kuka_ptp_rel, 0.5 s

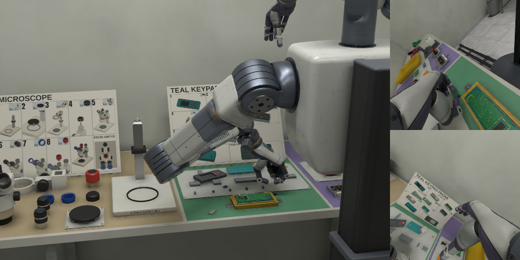R joints 116 15 -84 92 -101 93 -104, 543 29 1251, 0 0 -100, 100 0 0, 96, tips 15 -12 123, 21 106 124, 4 106 125, -13 107 122, -28 104 102. L joints 33 36 -55 106 75 -71 -52, 400 67 821, 0 0 -100, 21 98 0, 6, tips 17 -32 107, 18 -62 108, 7 -44 74, -10 -40 66, -22 -39 59. Torso joints 731. Base. Camera -1024 553 1530, 93 -16 -33, -17 -99 -1

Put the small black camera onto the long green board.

R: PTP_REL {A1 0.03, A2 -0.07, A3 0.00, A4 -0.01, A5 0.00, A6 0.03, A7 0.05}
L: PTP_REL {A1 6.40, A2 -7.85, A3 -4.73, A4 -11.38, A5 5.77, A6 -9.75, A7 -19.27}
L: GRIP(6.0)
